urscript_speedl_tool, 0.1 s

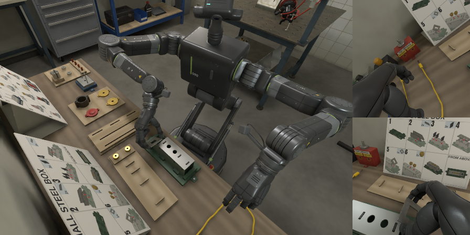R -62 657 454, 38 83 -41, -73 -1 -69, 53, tips 15 12 125, 23 80 125, 6 80 126, -10 42 57, -22 41 51. L 207 594 221, 0 100 0, 71 0 70, 66, tips 15 -6 124, 24 -87 126, 6 -88 125, -10 -40 66, -21 -40 59. Base. Camera 1598, 3 75 67, 100 -4 0

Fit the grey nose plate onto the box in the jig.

speedl(in_tool([-0.020, -0.081, 0.014, 0.05, 0.42, -0.04]), a=5) # right
rq_move(153) # right
set_thumb([0.000, 0.000, 0.000]) # right
set_index([0.000, 0.000, 0.000]) # right
set_middle([0.000, 0.000, 0.000]) # right
set_ring([0.000, 0.000, 0.000]) # right
set_little([0.000, 0.000, 0.000]) # right
speedl(in_tool([0.000, 0.000, 0.000, 0.00, 0.00, 0.00]), a=5) # left
rq_move(80) # left
set_thumb([0.000, 0.000, 0.000]) # left
set_index([0.000, 0.000, 0.000]) # left
set_middle([0.000, 0.000, 0.000]) # left
set_ring([0.000, 0.000, 0.000]) # left
set_little([0.000, 0.000, 0.000]) # left
set_base([0.000, 0.000, 0.00])
